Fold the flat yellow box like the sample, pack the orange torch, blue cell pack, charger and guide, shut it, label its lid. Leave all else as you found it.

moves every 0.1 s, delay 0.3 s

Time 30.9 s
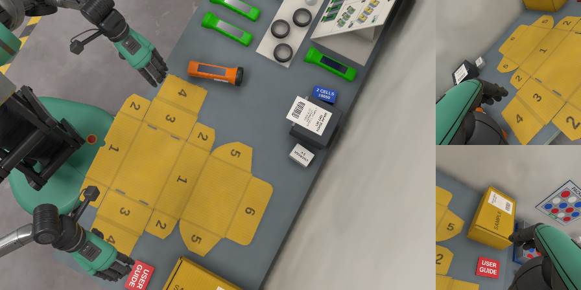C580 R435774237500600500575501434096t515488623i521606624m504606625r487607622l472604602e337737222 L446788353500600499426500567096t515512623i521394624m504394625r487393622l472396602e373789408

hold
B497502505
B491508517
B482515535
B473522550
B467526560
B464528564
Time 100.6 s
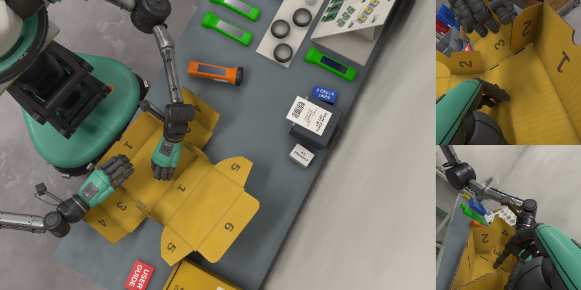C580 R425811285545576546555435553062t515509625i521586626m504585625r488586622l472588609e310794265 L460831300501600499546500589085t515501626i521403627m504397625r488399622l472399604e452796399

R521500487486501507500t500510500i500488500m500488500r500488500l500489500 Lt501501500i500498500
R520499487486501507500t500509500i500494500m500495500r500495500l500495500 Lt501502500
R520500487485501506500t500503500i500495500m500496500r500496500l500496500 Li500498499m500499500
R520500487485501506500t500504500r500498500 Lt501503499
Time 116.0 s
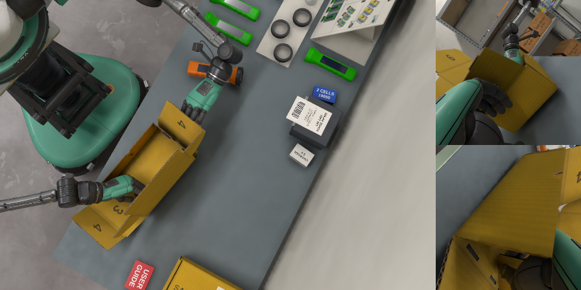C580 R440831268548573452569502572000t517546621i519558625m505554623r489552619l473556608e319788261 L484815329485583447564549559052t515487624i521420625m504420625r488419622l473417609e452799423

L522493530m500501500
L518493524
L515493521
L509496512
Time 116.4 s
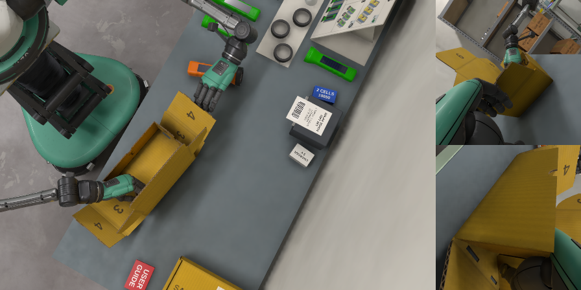C580 R440831269548573452570502572000t517546621i519558625m505554623r489552619l473556608e319788261 L495813343485584447564549559051t515486624i521421625m504419625r488419622l473418609e454795426

hold
hold
hold
hold
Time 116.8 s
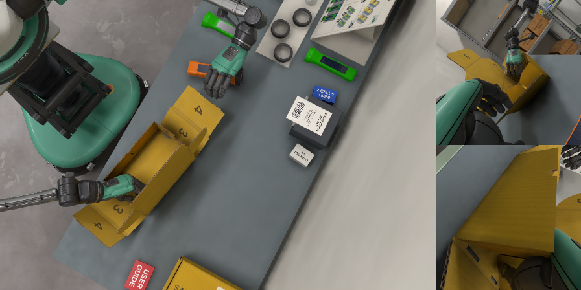C580 R440831269548574452570502572000t517546621i519558625m505554623r489552619l473556608e319788261 L500811349485584448564549559051t515486624i521421625m504420625r488419622l473418609e455793427

hold
R497510504499499499500 L491497491500499502500t500504500i500496500m500496500r500496500l500498500
R497509504499499498500 L481494482498498505500t500506500i500494500m500495500r500495500l500497501e496506505
R497508504498499498500 L475495477497497508500l500497501
R497508503498500498500 L477499479496497510500
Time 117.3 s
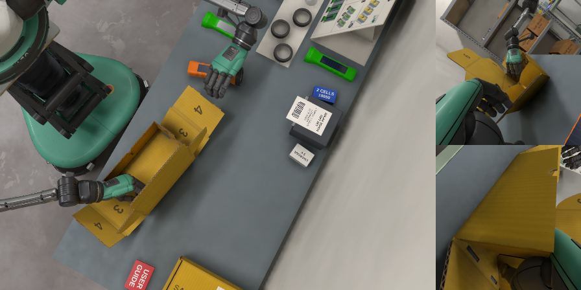C580 R440831269548573452569502572000t517546621i519558625m505554623r489552619l473556608e319788261 L497810347484584448563550560054t515488624i521419625m504418625r488417622l473416609e454793427

R498508503 L485501487497498508500l500498500
L494501494
hold
hold
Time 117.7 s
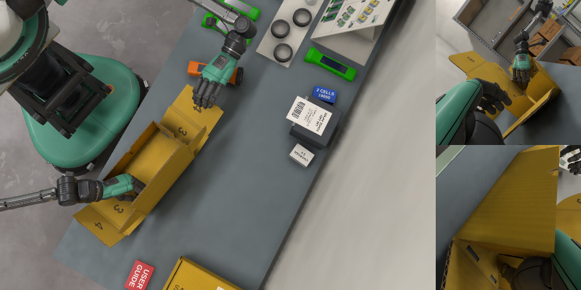C580 R440831269548573451570502572000t517546621i519558625m505555624r489552619l473556608e319788262 L489809340477580444555558560062t515492624i521415625m504415625r488414622l473414610e452797428

hold
R498507502499499498500 L494502494
L487504488500499500500
R498506502498500498500 L482505484
R499506502498500498500 L483504486
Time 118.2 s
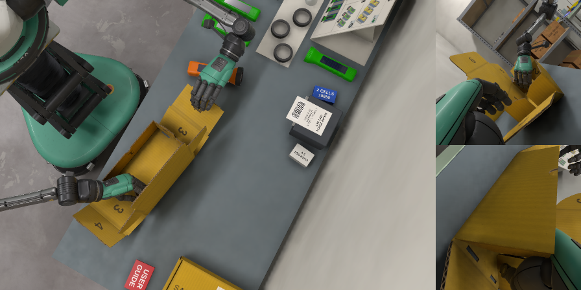C580 R440831269549572451569502572000t517546621i519558625m505555624r489552619l473556608e318788262 L489809339477579444555559560062t515492624i521415625m504415625r488414622l472412610e451798428

R499506502 L489503491500499500500
hold
hold
hold
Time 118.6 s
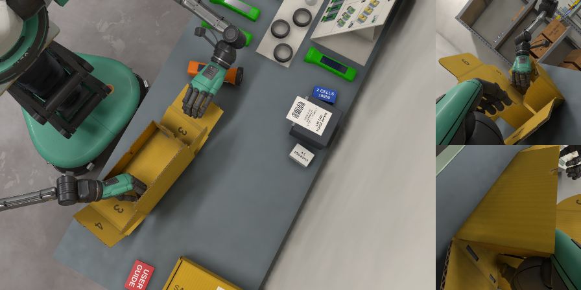C580 R440830269549572451569502572000t517546621i519558625m505555624r489553619l473556608e318788262 L482811334477579444554558560062t515492624i521415625m504415625r488414622l472412610e449801429

L494489492
L486477484
L480467476e505494496
L477466472500499500500
L473467464
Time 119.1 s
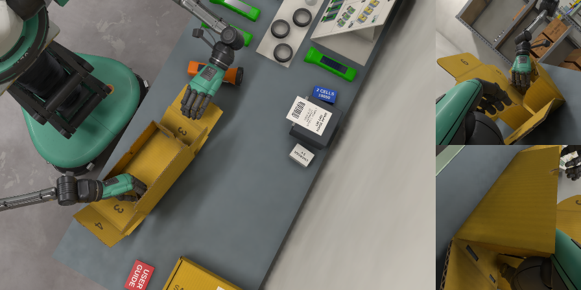C580 R440830269549571450569502572000t517546621i519558625m505555624r489553619l473556608e318788262 L480807331477579443554559561062t515492624i521415625m504415625r488414622l472412610e450800428

L468473458
L464483453
L463494453
L467507458
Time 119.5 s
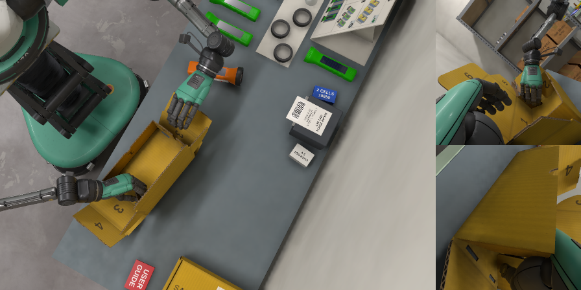C580 R440830269549571450569502572000t517546621i519558625m505555624r489553619l473556608e318788262 L471796320478580444553558561063t515492624i521415625m504415625r488414622l472412610e452799422

L473519466e494509483
L481530476t500498500e492511490
L488531484t500497500
L494506492
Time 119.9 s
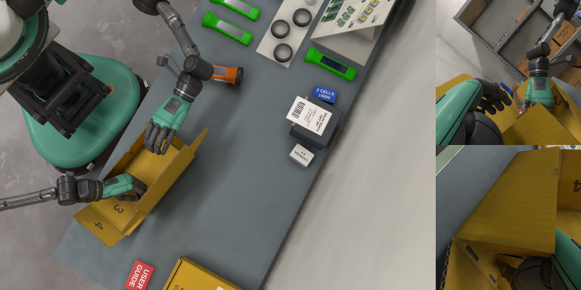C580 R440830269549572450569502572000t517546621i519558625m505555624r489553619l473556608e318788262 L457795303478580444553558561064t515494624i521415625m504415625r488414622l472412610e451801413

L501472501
L522443527t501500500
L542438553t501496500i500504500m500503500r500503500l500501500
L547464562500501499500t501495500i500505500m500505500r500505500l500503500e511479533
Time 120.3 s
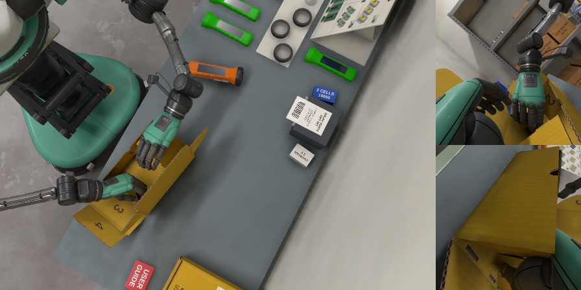C580 R440830269549572450569502572000t517546621i519558625m505555624r489553619l473556608e318788262 L452801297478579443553558561061t514491624i521415625m504415625r488414622l472412610e450802410

L539496555500501498500t500499500i500501500m500501500l500503500e503490532
L533517547501502498500t500491500i500504500m501502500l500504499e498498529
L532520545501502498500t500499500i500502500m500502500l500500499e497499525
L533522545501502497500t500493500i500504500m500502500l500501500
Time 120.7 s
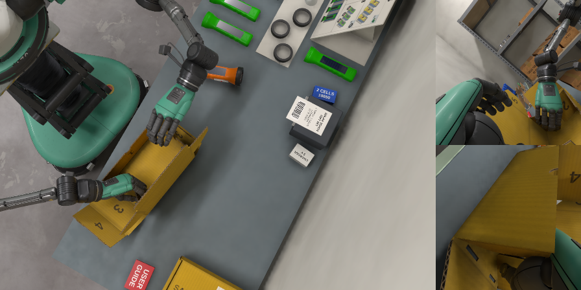C580 R440830269549571450569502572000t517546621i519558625m505555624r489553619l473556608e318788262 L467783316479580443554558561054t515487624i521418625m504418625r488418622l473415610e454795421

L533524543501502497500t500503500i500500501
L530529534502502496500i500499500l500501500
L525535522502502496500i500499500
L517544504502502496500
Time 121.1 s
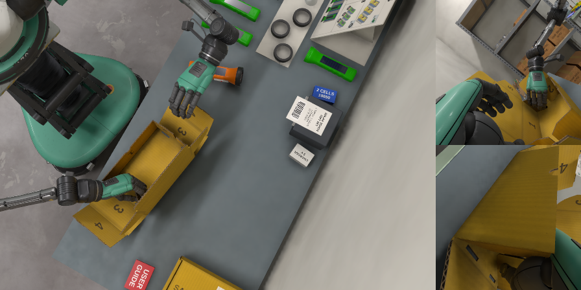C580 R440830269549572450569502572000t517546621i519558625m505555624r489553619l473556608e318788261 L480791333481580444558556560047t515483624i521421625m504420625r488419622l473416609e453794430

L509547490
L503532488501501498500
L500513494
L500501499
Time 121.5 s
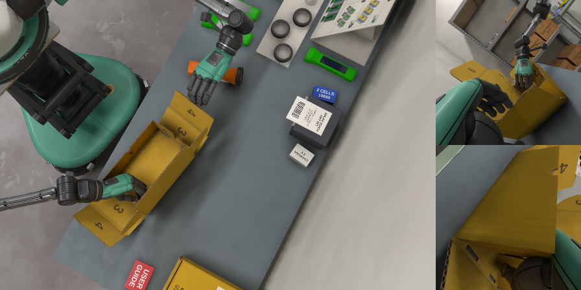C580 R440830269549571450569502572000t517546621i519558625m505555624r489553619l473556608e318788262 L489805340483582446562552559051t515486624i521420625m504420625r488419622l473417609e452797428

hold
hold
hold
hold
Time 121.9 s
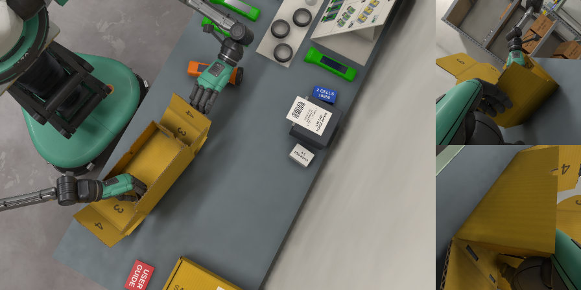C580 R440830269549571450569502572000t517546621i519558625m505555624r489553619l473556608e318788262 L489811338484583446563551559051t515486624i521420625m504420625r488419622l473417609e452798427

L500499500
hold
hold
Rm500492496
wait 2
L500500496499500501500
L498499490497501503500t500502500i500498500m500498500r500498500l500498500
L489494478495503508500
L480490468494503512500t500503500i500497500m500498500r500498500l500498500e499505479
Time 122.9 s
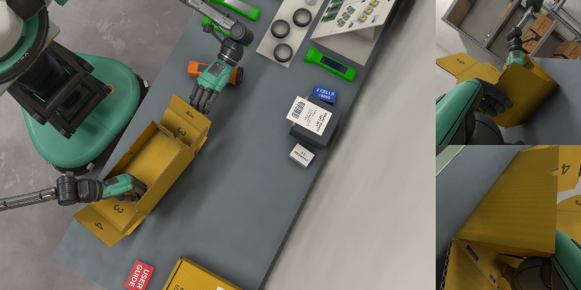C580 R440830269549571450569502572000t517546621i519558625m505555624r489553619l473556608e318788262 L489811337484582446562551559051t515486624i521420625m504420625r488419622l473417609e452798426

L474488462492503512500t500505500i500496500m500496500r500496500l500497500e496509479
L473490463490502509500t500503500i500498500r500498500l500498500e493512481
L471498464490502503500t500507500i500493500m500491500r500493500l501497500e491515484
L472505466493501497500t500502500i500497500m500497500r500498500l500498500
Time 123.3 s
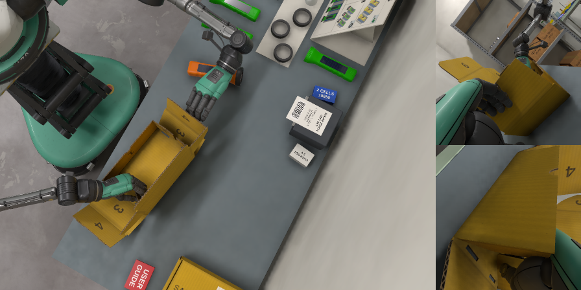C580 R440830269549571450569502572000t517546621i519558625m505555624r489553619l473556608e318788262 L482807326471575440557564552057t515489624i521417625m504418625r488417622l472414609e452800419

L472513467498499489500t500503500i500495500m500498500r500497500l501500501
L474518471503496481500t500498500i500501500m500503500r500503500l500501500
L479522478510491473500t500495500i500502500m500501500r500502500
L486524487516487469500t501487500i500506500m500502500r500505500l499504500
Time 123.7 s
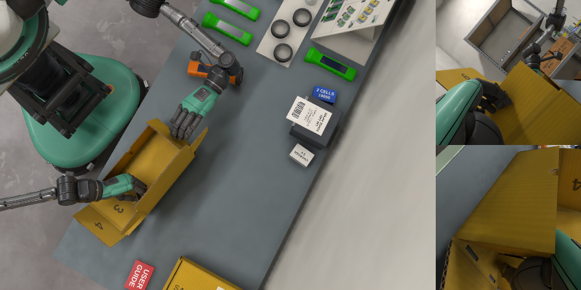C580 R440830269549571450569502572000t517546621i519558625m505555624r489553619l473556608e318788262 L472808314469569434558568545067t515494624i521413625m504411625r487412622l473411609e448805414

L492522494517484468500t501475497i500513499m500506499r500505500
L495520498514485471500t502481498i500510500m500505500
L496515500508489479500t503486499i500508500m500505500r500504500l500503500
L497511500504493487500t505489499i500505500r500503500l500503500
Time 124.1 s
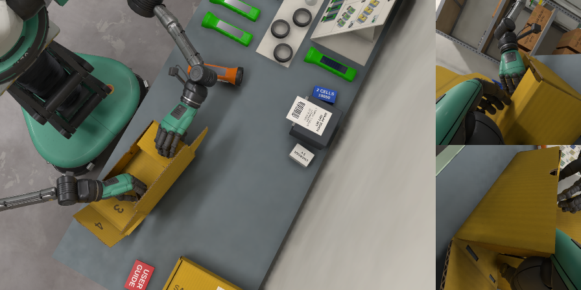C580 R440830269549571450569502572000t517546621i519558625m505555624r489553619l473556608e318788262 L466817307506583444570536561059t514489624i521415625m504414625r487416622l473415609e449804420

L499509500502495491500t505484498i500508499m500506500r500507500l500507500
L500508501502496492500t505482497i500508499m500506500l500506500
L500506501501497494500t505482497i500508499m500506500r500506500l500505500
L500506501501498496500t505481496i499509499m500505499r500504500l500504500
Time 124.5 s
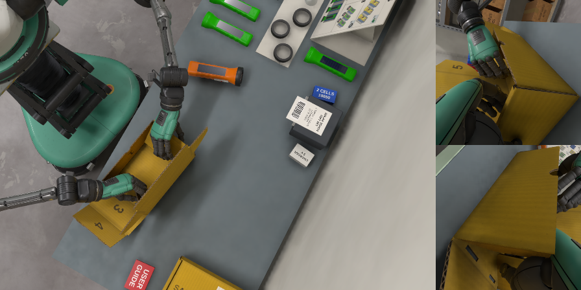C580 R440830269549571450569502572000t517546621i519558625m505555624r489553619l473556608e318788262 L466822307538581456566509574042t513480624i521425625m504420625r488422622l472420609e449802424

L500505501501498498500t506480495i499509498m500505499r500504500l500504500
L500505501501498498500t506479495i500509498m500505499r500504500l500504500
L500505501500499498500t506479494i500509498m500504499r500504500l500503500
L499505501500499498500t506479494i500509498m500504500l500503500
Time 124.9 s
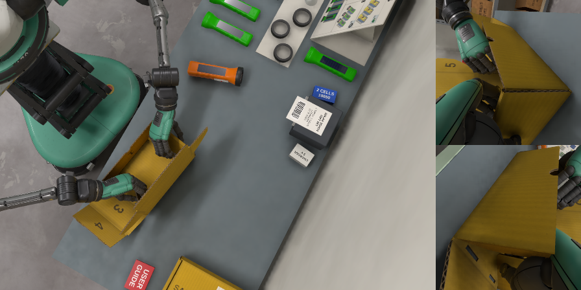C580 R440830269549571450569502572000t517546621i519558625m505555624r489553619l473556608e318788262 L467823308546579458564503577031t513475623i521430625m504427624r488428622l472426609e449803425

L500504501500500500500t506478493i500509498m500504500r500503500l500503500
L501503500500501501500t507478493i500509498m500504500l500503500
L502503501500502502500t507477492i500511497m500504499r500503500l500503500
L502503501t507477492i499513497r500503500l500503500
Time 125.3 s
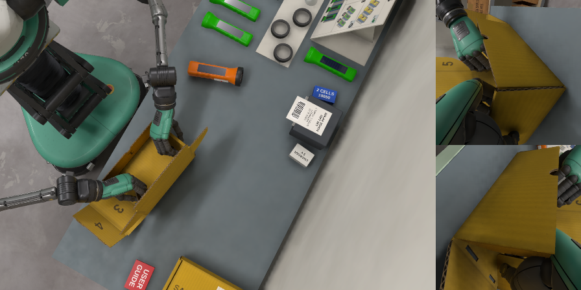C580 R440830269549571450569502572000t517546621i519558625m505555624r489553619l473556608e318788262 L468824309550576459563501578020t513469622i521435624m504433624r488432622l472430609e448803426

L503503501499502502500t507476491i499516496m500504499r500503500
L503503501t507475491i499518495l500502500
L504503501500502501500t507474490i500519494m501506499r500502500l500502500
L504503501500501501500t507473489i500520494r500502500l500502500
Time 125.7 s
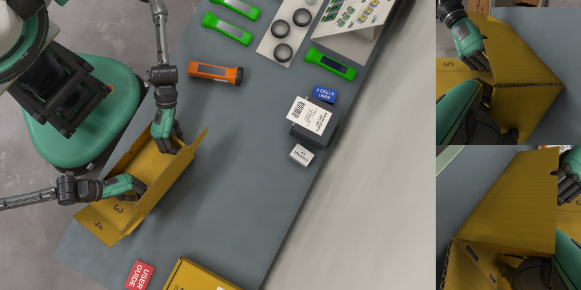C580 R440830269549571450569502572000t517546621i519558625m505555624r489553619l473556608e318788262 L468823310548577457564502577018t514467622i521433625m504435623r488436622l472434609e449802427

L504503501500501501500t507472488i499521493m500507498
hold
L503504500t506471487i499524492m500509497r500501500l501502500
Lt507469486i499524491r500502500
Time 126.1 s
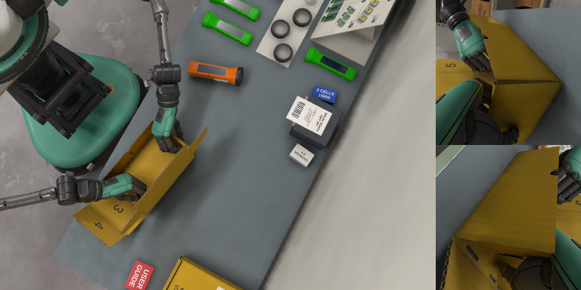C580 R440830269549571450569502572000t517546621i519558625m505555624r489553619l473556608e318788262 L469823310546576454566505575016t515465623i521433625m504436624r488438622l472436609e449802428

hold
Lt507467484i499524490m500509496
Lt507467483i501522491r501506498
Lt507467483i500520492m501508497l500502500
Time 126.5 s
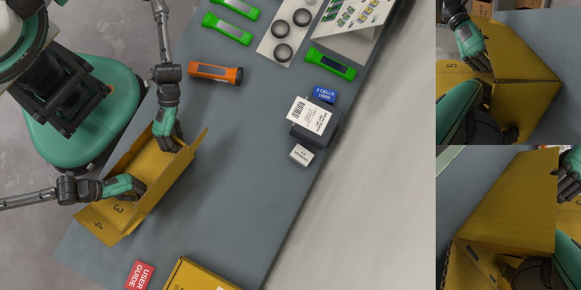C580 R440830269549571450569502572000t517546621i519558625m505555624r489553619l473556608e318788262 L469823310546576454566505575012t515464623i519436625m504438624r488439622l473438609e449802428

hold
Lt506471485i499516494m500507498
L500509498497504504500t506478490i500511496m500505498r500503499
L500515498493509508500t505485494i500508498m500503499
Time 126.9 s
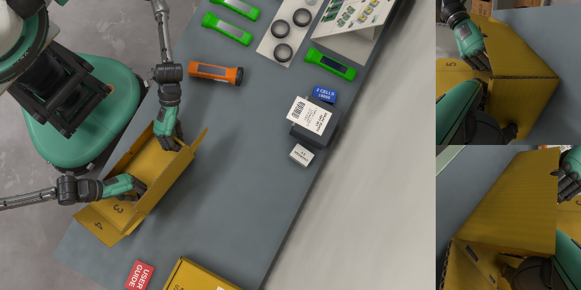C580 R440830269549571450569502572000t517546621i519558625m505555624r489553619l473556608e318788262 L470823310546576455566504575004t515460622i520442623m505441622r488441621l473439609e449802428

L500520499493508508500t502487496i499505499m500499501r500502499
L499523498t502490497i500503499m500498501
L499521498t503491497i500502499r500501500l500501500
L500523498t503491498i500501500m500498501
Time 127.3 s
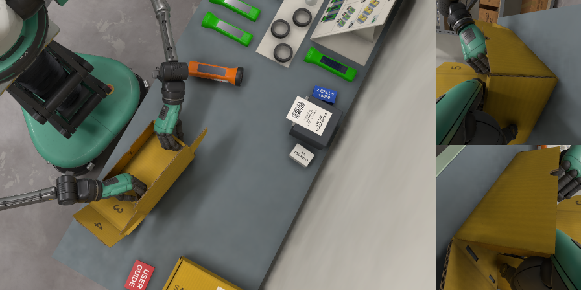C580 R440830269549571450569502572000t517546621i519558625m505555624r489553619l473556608e318788262 L469825310537575445571515568006t513463623i520443624m504442623r488442621l473440610e447803430

L500522498t504492498i501500500
Lt504493498
Lm500499500
L501520498t504493498i500499500
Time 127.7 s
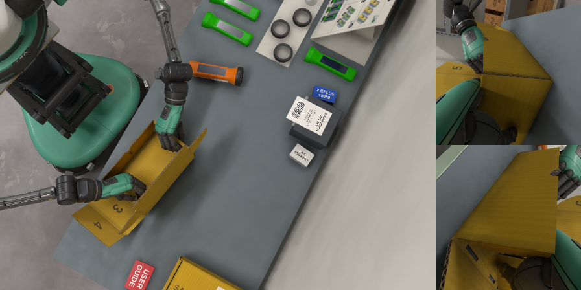C580 R440830269549571450569502572000t517546621i519558625m505555624r489553619l473556608e318788262 L469826310536576446571516569008t512465623i520443624m504440624r488442621l473440610e447804429

hold
L501520498499501497500
hold
Lt504493498
R500505501t501517491i500486494m500495497 L501519498500500496500t505486496i500503499m500502500r500501500
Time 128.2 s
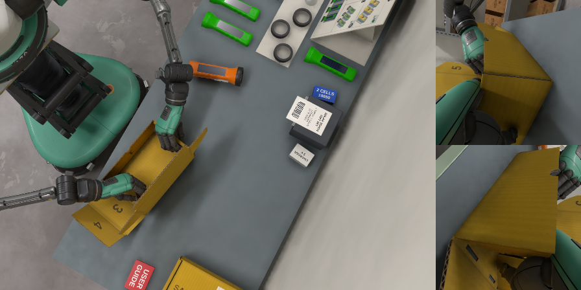C580 R440830269549571450569502572000t517546621i519558625m505555624r489553619l473556608e318788262 L469826310534577446571516568010t512465623i521442624m504439624r488443621l473440610e447804429

R499501500t500503499i500497500m500499500 L501517498503497494500t506473489i499510496m500505498r500503499
R496497497500500500500t500499500i500501500m500501500r500501500l500501500 L501516498505494492500t508463481i499516494m500508497r500505498
R491491493503500502500t500499500i500501500m500501500r500502500l500502500 L500514498506493491500i499515493r500505498l500501499
R488483491506499505500t500501499i500499499m500500499r500501500l500501500 L500513498507492491500t508465481i499517493m500507498l500503499
R492476491509499508500t500500499i500500499m500500499r500501500l500501500 L501510499508492491500
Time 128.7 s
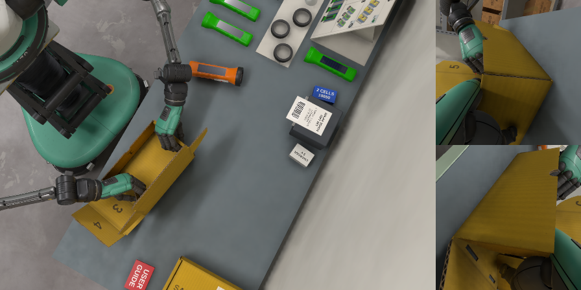C580 R439830269549572450569503572000t517544621i519559626m505556624r489553619l473556608e318788261 L469827310539578450569511571004t512462623i521443624m504442623r488442622l473440610e448803429

R498471495511499509500t499494500i500505500m500505500r500505500l500507500 L502508499507493493500m501506498
R501469497512498509500t498486501i501509500m500511500r500510500l498509501
R501469498513498509500t498484502i501507500m499511501r499512500l499511501 L502508500502498499500t508464480l500501500
R500470499513498509500t498489502i501503500m499505501r499508501
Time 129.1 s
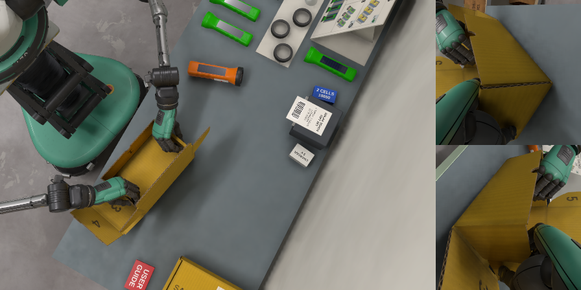C580 R435820267541583461568501573007t517539622i519562625m505560624r488559620l473561608e317782259 L469827310552577463562496579004t512462623i520444623m504443623r487444621l473443609e449803427

R495471494511498508500t499494501i501503500m499503501r499505501l500506500 L503508501501499500500
R483474481509498504500t500492501i501508501m500507501r500507501l500508500
R471476469507498500500t500488500i501513500m500512500r500512501l500511500
R465478463506498498500t500490501r500510500l500509500e470489498
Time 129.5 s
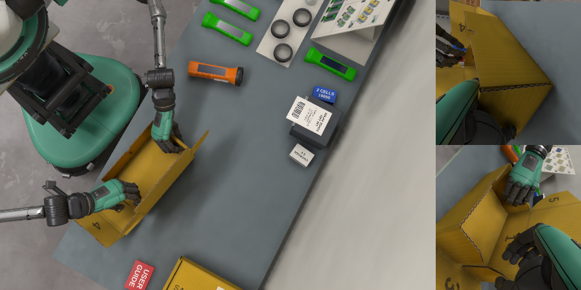C580 R434810266533591475566496575027t515526624i520567625m504568625r487569621l472570609e322778258 L469827310553576463561496579003t512462623i520444623m505443623r487443621l473443609e448803426

R465480462507497498500t500494500l500506500e473489499 Le501498500
R467486461508496498500
R468495460510496497500
R468507459511495496500
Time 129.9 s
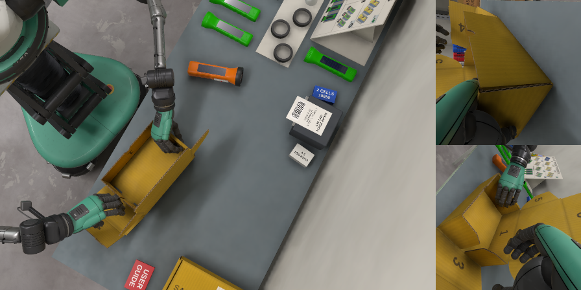C580 R419799252536592486563487577051t515514624i521580625m504580625r487581621l472582610e312774258 L469827310553576463561496579003t511462623i520444623m505443623r487443621l473443609e449803426

R471516462513494496500
R479524471515493495500
R488531483516493495500
R497539496516493495500
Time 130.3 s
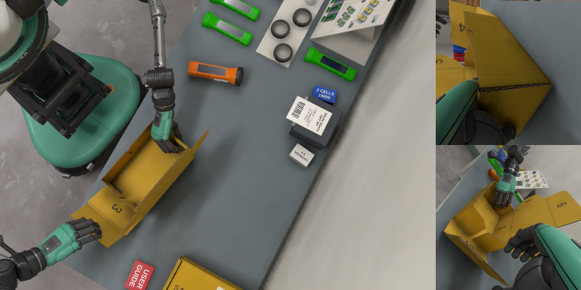C580 R408800239541591501557473578051t515514624i521580625m504580625r487581621l472583610e307775259 L469827310553576463561496579004t511462623i520444623m505443623r487443621l473443609e449802427

R503536504513494496500
R504523506507496498500
hold
hold
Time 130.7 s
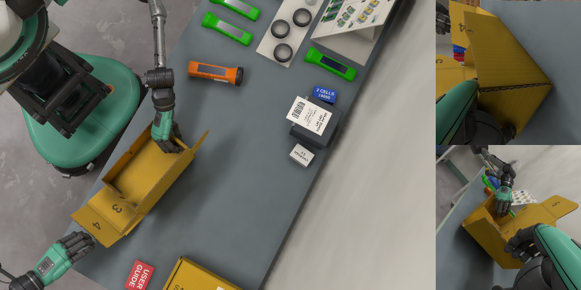C580 R405814237548584526546451574051t515514624i521580625m504580625r487581621l472583610e314783260 L469827310553576463561496579003t511462623i520444623m505443623r487443621l473443609e449802427

hold
hold
hold
Rm501501501
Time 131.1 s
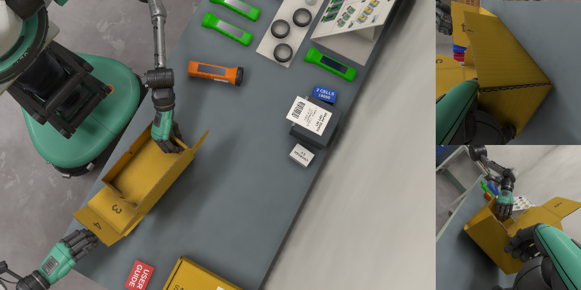C580 R405815237548584527545451574051t515514624i521580625m504580625r487581621l472583610e315784260 L469827310553576463561496579003t511462623i520444623m505443623r487443621l473443609e449802427

hold
R503501501501500500500
R512505511502501499500e500502500
R523509523504501497500t500498500i500502500m500502500r500502500l500502500e501507502
R530503531509500496500t500497500m500503500r500503500l500503500e509511504
R533492533515498494500t500498500r500502500l500501500e518514505
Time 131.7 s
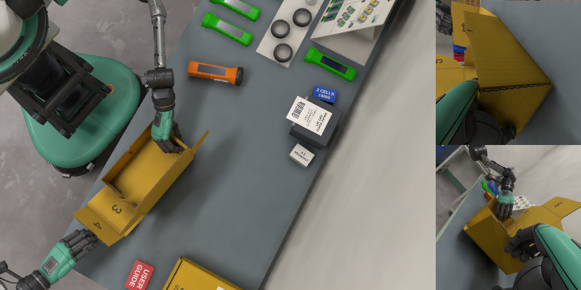C580 R406815238548583527545450574051t515514624i521580625m504580626r487581621l472583610e315784260 L469827310553576463561496579003t511462623i520444623m505443623r487443621l473443609e449802427

R533486534516497492500t500494500i500505500m500507499r500505500l500504500e521514505
R532490535514497491500t500498500i500502500m499504499r500501500l500501500e519518508
R530493535508497491500t500493500i500508500m499506500r500506500l500505499
R529497535501499492500t500498500i500505500m499500500r500502500l500501500
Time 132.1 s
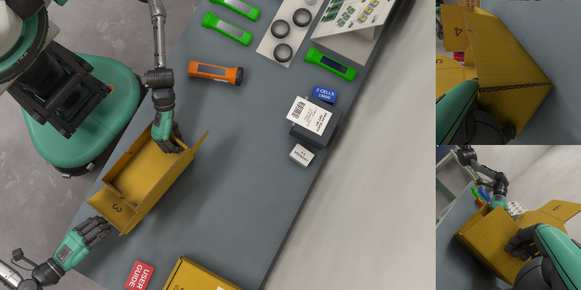C580 R418814250553575539541437566056t515512624i521582625m505583626r487583621l472585610e320789262 L469827310553576463561496579003t511462623i520444623m505443623r487443621l473443609e449802427

R526504533490501495500t500496500i500507500m500502500r500504500l500503499
R524512532481504499500t500502500i500499500m500498500r500498500l500498500
R518518525471509506500t500504500m500499500l500498500
R512522518464514511500t501512500i500492500m500497500r500494500l500497500e479477488
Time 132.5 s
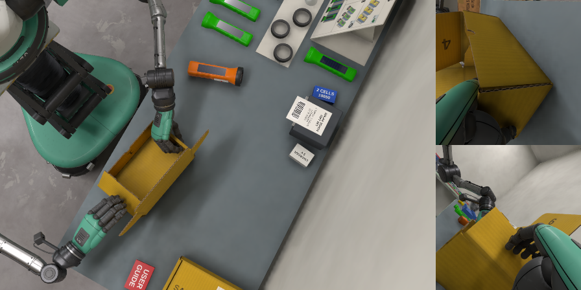C580 R430811264560565546531428562067t515506624i521588625m504588625r487588621l472590609e324794265 L469827310553576463561496579003t511462623i520444623m505443623r487443621l473443609e449802427

R505521510463517511500t501515499i500491500m500497500l499499499
R501520506467516508500t501507500i500496500m500499500l499501499
R500515503476512504500t502503500l499503498
R500510501485507501500t502507500i500496500m500496500r500498500l499502498
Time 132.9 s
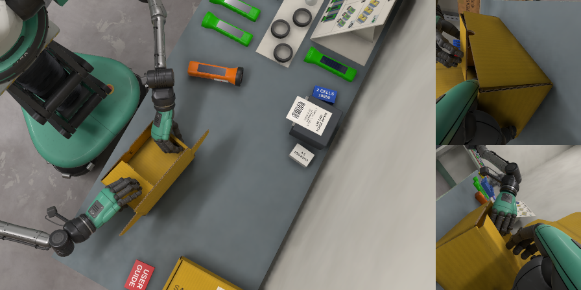C580 R436819272556583507546462580061t514510624i521586625m504587625r487584621l474583611e318787261 L469827310554576463561496579004t511462623i520444623m505443623r487443621l473443609e449802427

R499507499490505500500t502508500i500494500r500495500l499498498
R498507498491505500500t501508499i500494500m500495500
R499506498493504499500t501509499i500493500m500495500r500495500l499496499
R499504498496502499500t501510498i500493499m500495499r500496500l500497500
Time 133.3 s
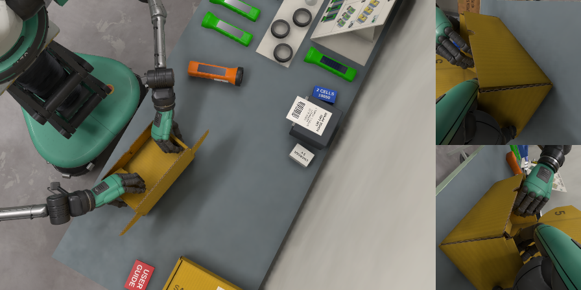C580 R435824272550582474559489580052t515516624i521582625m504584625r487582621l473582611e315783260 L469827310553576463561496579003t511462623i520444623m505443623r487443621l473443609e449802427

R499503498497501500500t501511498i500492499m500495499r500496500l500497500
R499503498497501500500t502512498i500492499m500496499r500496500l500497500
R499503498497502499500t502512498i500492499m500496500r500496500l500497500
R499503498497502499500t502512498i500493499m500496500l500497500 Lm500506497l501500500
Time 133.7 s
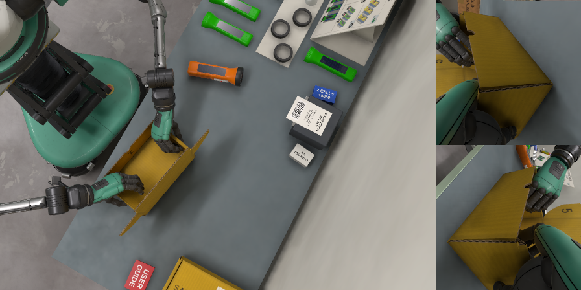C580 R434825271550579464563495578038t514523623i521575625m504577624r487575622l473577609e314783260 L469827310554576463561496579004t511462623i520444623m505443623r487443621l473443609e449802427

R500502498499500500500t502513498i500492499m500496500r500497500l500496500
R500501497500499500500t503513497i500490498m500496499r500497500
R500501496501498499500t503514497i500489498m500496500r500497500l500497500
R500501496t503514496i499487497m500496499r500497500l500497500
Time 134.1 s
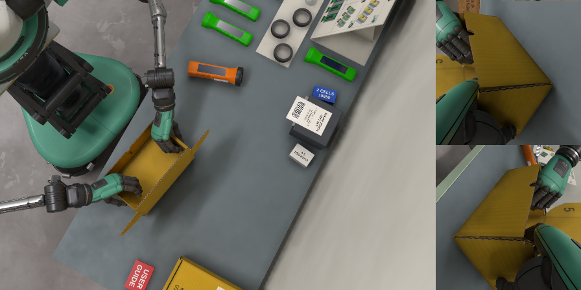C580 R434826270550577460565498576030t514528623i521572625m504572624r487571622l473574609e313783260 L469827310554576463561496579003t511462623i520444623m504443623r487443621l473443609e449802427

R500501496501498499500t503514496i499486497m500497500
R500501496t503515495i499484496m500496499r500498500l500498500
R500500495501499500500t503516495m500496499
R500500495501499500500t503516495i499483496m501495499r500498500l500499500
